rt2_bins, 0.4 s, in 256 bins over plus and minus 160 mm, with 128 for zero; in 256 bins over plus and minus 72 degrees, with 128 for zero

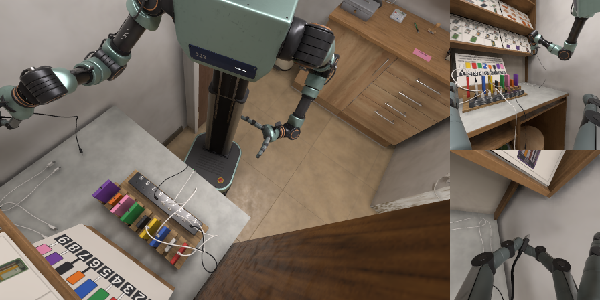R 527 -544 1264, 36 -77 -52, -47 -63 61, 48, tips 0 -12 146, 12 104 128, -12 3 143. L 166 170 1047, 56 -80 20, -81 -58 -5, 126, tips 0 96 132, 12 -103 128, -12 -103 128. Base. Camera 666 128 1848, -44 -3 -90, -32 94 12

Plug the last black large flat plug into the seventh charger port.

0 128 153 188 139 99 124 188 128 128 128 128 128 128 128 128 128 128 128 128 128 128 128 0 128 128 128 128 128 128 128 128 128 128 128 128
